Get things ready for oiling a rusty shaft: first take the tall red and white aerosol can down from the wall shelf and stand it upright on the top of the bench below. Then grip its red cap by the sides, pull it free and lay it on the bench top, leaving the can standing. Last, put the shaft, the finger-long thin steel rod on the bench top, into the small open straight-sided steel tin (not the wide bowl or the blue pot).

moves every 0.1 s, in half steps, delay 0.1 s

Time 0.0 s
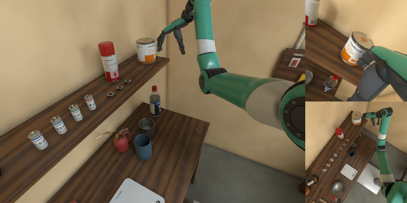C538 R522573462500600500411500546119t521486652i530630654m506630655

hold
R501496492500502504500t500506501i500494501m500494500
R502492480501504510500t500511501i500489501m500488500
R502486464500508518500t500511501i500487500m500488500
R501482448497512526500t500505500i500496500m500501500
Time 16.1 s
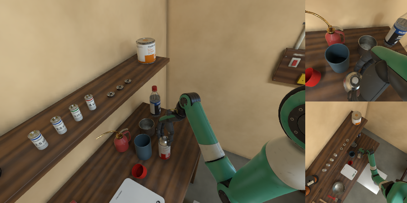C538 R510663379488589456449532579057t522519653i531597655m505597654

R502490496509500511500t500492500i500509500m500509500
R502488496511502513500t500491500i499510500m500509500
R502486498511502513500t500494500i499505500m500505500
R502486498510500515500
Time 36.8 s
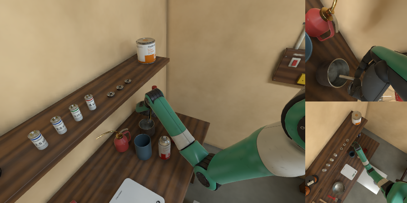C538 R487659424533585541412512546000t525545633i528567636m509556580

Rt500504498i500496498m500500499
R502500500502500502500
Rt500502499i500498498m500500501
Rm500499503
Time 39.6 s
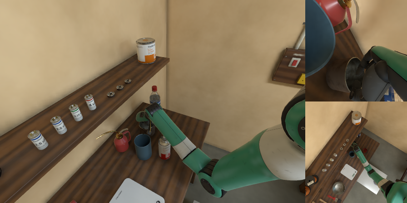C538 R487678424532584543412510546007t525539633i526577636m509554591

Rm500500501
hold
hold
hold
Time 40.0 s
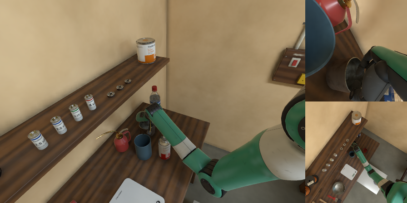C538 R487678424532584543412510546007t525539633i526577636m509554593

R500482500t499495500i499505499
R504464498t500489501i499511500
R517450492t500485504i498515502
R534444481t499488504i498512504
R555456472t499493503
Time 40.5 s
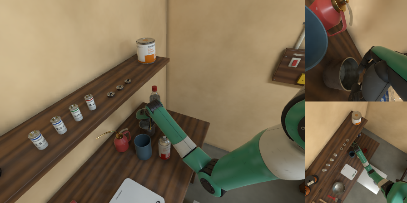C538 R488671424532584543412510546022t524528635i525588636m509554593

R570476465
R576486462
R572488463
R557492472
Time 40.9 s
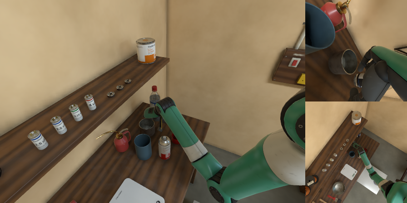C538 R502664416531585543411509545032t523521638i524595639m509554593

R538496482
R519500490
R506500497
hold
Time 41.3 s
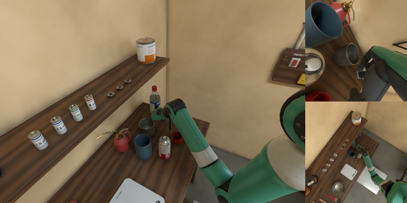C538 R511663412531585543411510545032t523521638i524595639m509554593

hold
hold
hold
hold
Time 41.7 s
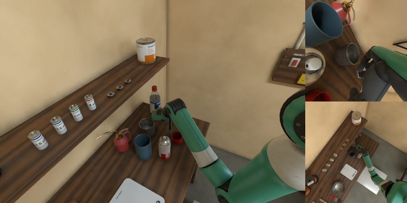C538 R511663412532584543412510546032t523521638i524595639m509554593

hold
hold
hold
hold
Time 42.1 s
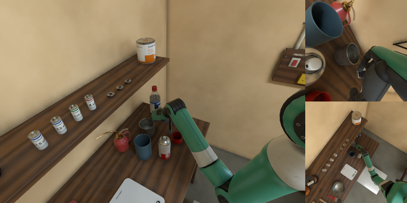C538 R511663412532584543412510546032t523521638i524595639m509554593

done
